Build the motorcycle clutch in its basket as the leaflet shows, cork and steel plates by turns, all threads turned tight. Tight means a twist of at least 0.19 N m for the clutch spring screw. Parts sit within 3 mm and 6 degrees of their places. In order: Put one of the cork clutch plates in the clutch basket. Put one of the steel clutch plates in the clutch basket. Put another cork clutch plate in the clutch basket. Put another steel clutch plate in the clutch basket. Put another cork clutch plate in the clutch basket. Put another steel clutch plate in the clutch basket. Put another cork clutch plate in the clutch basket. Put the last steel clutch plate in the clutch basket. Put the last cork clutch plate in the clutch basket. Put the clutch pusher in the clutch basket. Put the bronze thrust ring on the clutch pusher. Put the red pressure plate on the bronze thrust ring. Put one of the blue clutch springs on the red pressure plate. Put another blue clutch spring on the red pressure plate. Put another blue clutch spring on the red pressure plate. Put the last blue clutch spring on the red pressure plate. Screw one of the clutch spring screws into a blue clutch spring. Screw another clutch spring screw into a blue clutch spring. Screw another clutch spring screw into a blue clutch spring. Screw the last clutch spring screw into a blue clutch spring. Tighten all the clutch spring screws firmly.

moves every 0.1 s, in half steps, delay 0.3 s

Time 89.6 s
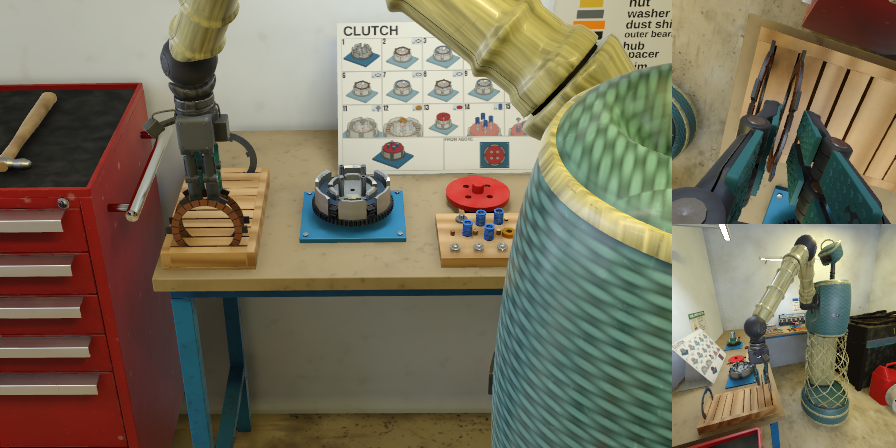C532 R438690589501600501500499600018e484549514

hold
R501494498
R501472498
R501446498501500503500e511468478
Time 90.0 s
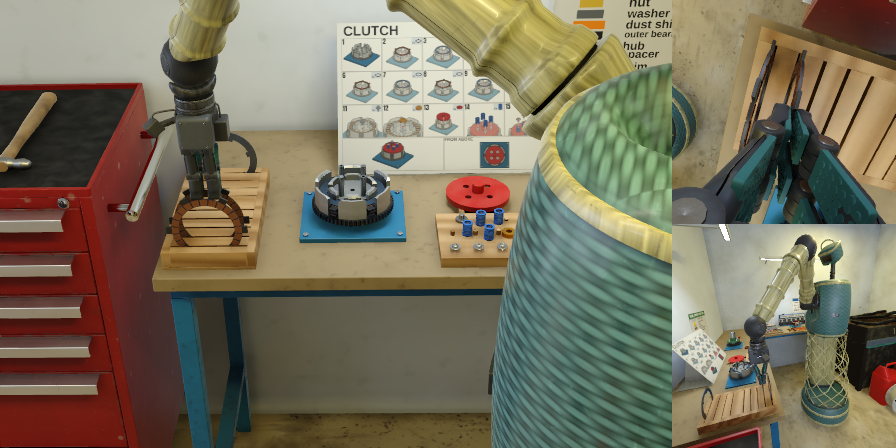C532 R438690588501600501500499600003e484549514

R509424492507500504500
R521416488512500508500
R534424482521498513500
R543438478528496518500
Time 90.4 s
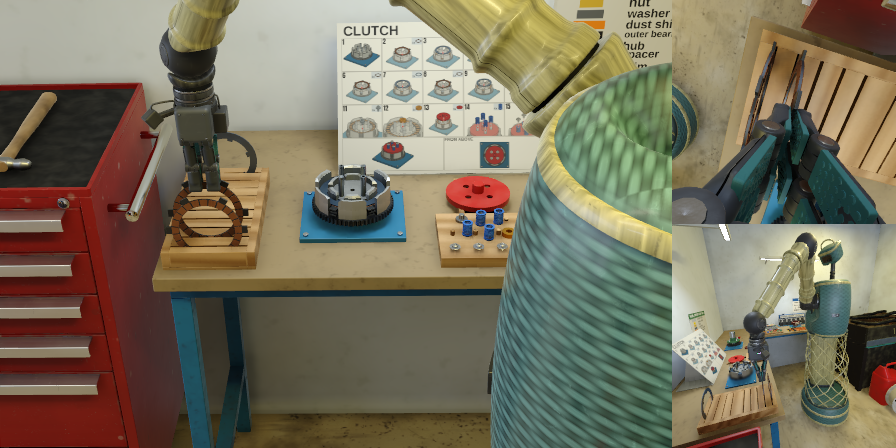C532 R438684588500600501500499600003e486545512

R547450478529496520500
R550462483529496520500
R556484496530494518500
R561502506530492518500
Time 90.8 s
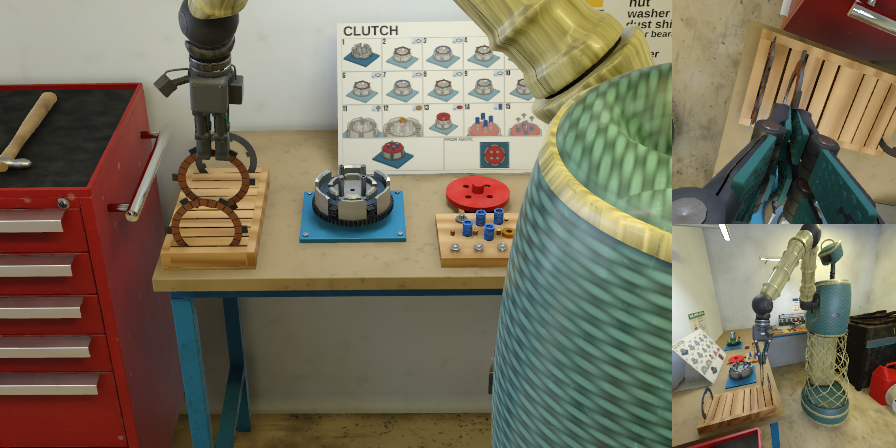C532 R445668585489598516500484599003e496528501

R565516513528490518500
R566524518528490516500
R566526518531492515500
R564526517534496511500e561520590
